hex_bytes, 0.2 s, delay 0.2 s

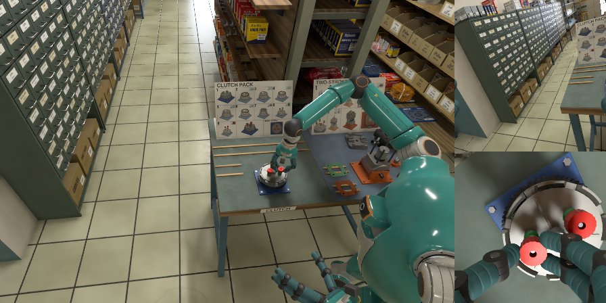R 274 902 826, -2 100 0, -93 -2 36, 16, tips 0 -17 146, 12 16 147, -12 16 147. L 202 674 292, -55 7 83, 79 36 50, 126, tips 0 75 145, 12 -74 147, -12 -74 147. Base. Camera 1011, 3 70 72, 100 -4 0

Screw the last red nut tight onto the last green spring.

80A8037FD7FF80BD32FE3800800800800800800800800800800800800800800800000800800800800800800800800800800800800
